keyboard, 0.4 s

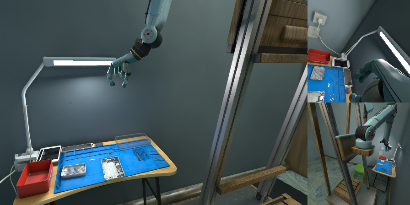R -151 100 780, -14 99 -1, -98 -14 15, 33, tips 15 23 124, 24 71 125, 6 71 125, -10 40 66, -21 39 59. Camera 451, 0 23 97, 100 -1 0

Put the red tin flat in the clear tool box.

> a77 r4 s53 i1 q12 j1 x1
